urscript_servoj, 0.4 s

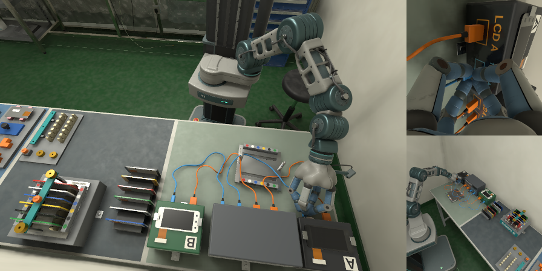R joints -92 50 38 85 22 15 58, 588 471 56, 69 12 -71, 64 -55 53, 7, tips 0 -16 155, 9 0 152, 0 9 152, -18 0 156. Torso joints 519. Base. Camera 822 217 689, -51 -18 -84, -34 94 0
servoj([-1.6027, 0.8810, 0.6628, 1.4855, 0.3875, 0.2684, 1.0114])
rq_move(245)
set_thumb([0.000, -0.016, 0.155])
set_index([0.009, 0.000, 0.152])
set_middle([0.000, 0.009, 0.152])
set_ring([-0.018, 0.000, 0.156])
set_torso([0.519])
set_base([0.000, 0.000, 0.0000])

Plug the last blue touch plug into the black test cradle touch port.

servoj([-1.5928, 0.8733, 0.6712, 1.4736, 0.3852, 0.2705, 1.0090])
rq_move(255)
set_thumb([0.000, 0.004, 0.143])
set_index([-0.017, 0.000, 0.132])
set_middle([0.000, -0.016, 0.132])
set_ring([0.019, 0.001, 0.128])
set_base([0.000, 0.000, 0.0001])
